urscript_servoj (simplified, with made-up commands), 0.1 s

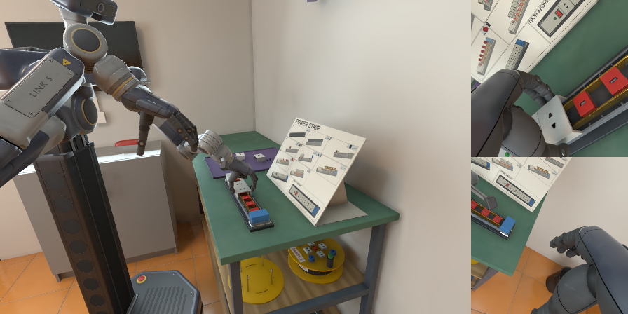R joints 85 81 -42 134 95 -100 35, 321 -261 313, 0 0 -100, 98 17 0, 96, tips 15 -12 123, 21 106 124, 4 106 125, -13 107 122, -28 104 102. L joints 6 39 -64 88 -4 -101 64, 489 38 45, -5 17 -98, -97 -26 0, 59, tips 15 -8 124, 23 -83 126, 7 -83 126, -10 -43 56, -22 -42 51. Torso joints 559. Base. Camera 484 -765 454, -2 95 -33, 100 0 -6
right: servoj([1.4819, 1.4172, -0.7368, 2.3436, 1.6505, -1.7537, 0.6137])
right: rq_move(0)
right: set_thumb([0.015, -0.012, 0.123])
right: set_index([0.021, 0.106, 0.124])
right: set_middle([0.004, 0.106, 0.125])
right: set_ring([-0.013, 0.107, 0.122])
right: set_little([-0.028, 0.104, 0.102])
left: servoj([0.1012, 0.6788, -1.1084, 1.5357, -0.0617, -1.7709, 1.1205])
left: rq_move(97)
left: set_thumb([0.015, -0.008, 0.124])
left: set_index([0.023, -0.083, 0.126])
left: set_middle([0.007, -0.083, 0.126])
left: set_ring([-0.010, -0.043, 0.056])
left: set_little([-0.022, -0.042, 0.051])
set_torso([0.559])
set_base([0.000, 0.000, 0.0000])

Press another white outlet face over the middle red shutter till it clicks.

right: servoj([1.4815, 1.4167, -0.7379, 2.3430, 1.6493, -1.7533, 0.6132])
left: servoj([0.1002, 0.6792, -1.1078, 1.5338, -0.0608, -1.7702, 1.1206])
left: rq_move(72)
left: set_thumb([0.015, -0.005, 0.124])
left: set_index([0.023, -0.088, 0.126])
left: set_middle([0.007, -0.088, 0.126])
left: set_ring([-0.010, -0.041, 0.061])
left: set_little([-0.021, -0.040, 0.056])
